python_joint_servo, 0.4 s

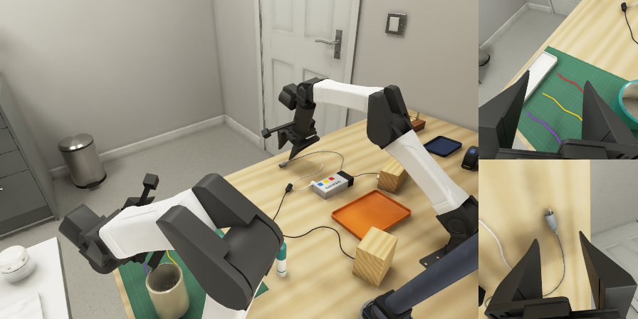R joints 13 54 42 68 94 95, 595 -141 62, 30 0 -96, 95 13 29, 55. L joints -35 -16 137 29 33 96, 368 313 177, 71 -53 -46, -70 -57 -43, 75. Camera -211 353 644, 78 -31 -54, -41 -91 -8
right.servo_j([0.231, 0.939, 0.726, 1.185, 1.640, 1.661])
right.gripper.move(0.055)
left.servo_j([-0.615, -0.279, 2.384, 0.499, 0.570, 1.676])
left.gripper.move(0.075)

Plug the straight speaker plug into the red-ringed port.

right.servo_j([0.231, 1.018, 0.686, 1.161, 1.628, 1.591])
right.gripper.move(0.032)
